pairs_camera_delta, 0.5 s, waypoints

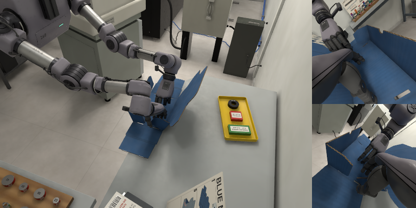R -13 78 1107, 10 73 68, 39 -65 65, 39, tips 15 20 124, 23 73 126, 5 74 125, -13 75 122, -34 75 109. L 27 0 1238, -1 73 69, 38 -63 67, 96, tips 15 12 122, 26 -105 124, 5 -106 125, -11 -40 66, -27 -38 60. Base. Camera 1695, 1 -70 -71

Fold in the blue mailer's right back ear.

R: position x=-1 y=+6 z=+5 rotation rx=-0.1 ry=+0.2 rz=+0.0 grip=+1 thumb thumb_x=+0 thumb_y=+0 thumb_z=+0 index index_x=+0 index_y=+0 index_z=+0 middle middle_x=+0 middle_y=-1 middle_z=+0 ring ring_x=+0 ring_y=-2 ring_z=+0 little little_x=+0 little_y=-1 little_z=+0 | L: position x=-4 y=+6 z=+10 rotation rx=+1.1 ry=-0.5 rz=-0.2 grip=-7 thumb thumb_x=+1 thumb_y=-5 thumb_z=+1 index index_x=+0 index_y=+0 index_z=+0 middle middle_x=+0 middle_y=+8 middle_z=+2 ring ring_x=+0 ring_y=+1 ring_z=+0 little little_x=+0 little_y=+0 little_z=+0 | base forward=+0 left=+0 turn_left=+0.0
